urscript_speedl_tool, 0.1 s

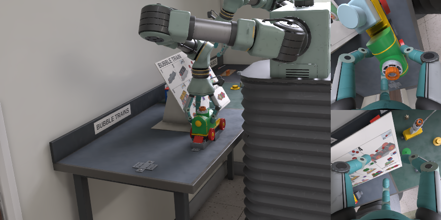R 183 307 1886, -37 89 28, 93 33 18, 73, tips 0 -45 147, 39 23 146, -38 23 146. L 90 478 1445, -4 100 2, 89 5 -46, 58, tips 0 42 147, 26 -21 145, -27 -21 145. Base. Camera 566, -2 29 96, 100 7 0

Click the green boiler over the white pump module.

speedl(in_tool([0.000, 0.000, 0.000, 0.00, 0.00, 0.00]), a=5) # right
rq_move(123) # right
set_thumb([0.000, 0.000, 0.000]) # right
set_index([0.000, 0.000, 0.000]) # right
set_middle([0.000, 0.000, 0.000]) # right
speedl(in_tool([0.001, 0.000, -0.006, 0.00, 0.00, 0.00]), a=5) # left
rq_move(102) # left
set_thumb([0.000, 0.071, 0.000]) # left
set_index([0.062, -0.033, -0.001]) # left
set_middle([-0.063, -0.043, 0.000]) # left
set_base([0.000, 0.000, 0.00])
